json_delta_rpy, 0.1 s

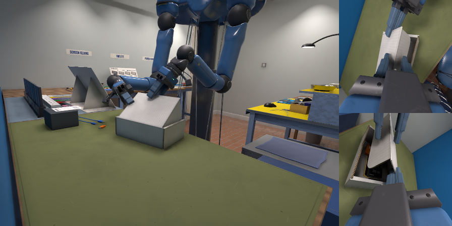R 573 -104 129, 45 83 -32, 58 0 82, 4. L 530 -21 157, 41 -43 -80, -88 2 -47, 36. Base. Camera 1171 380 272, -87 -44 -23, -46 89 4

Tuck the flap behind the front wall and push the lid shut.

{"right": {"rotation": {"roll": 0.1, "pitch": -0.2, "yaw": 0.0}, "grip": 0.03}}
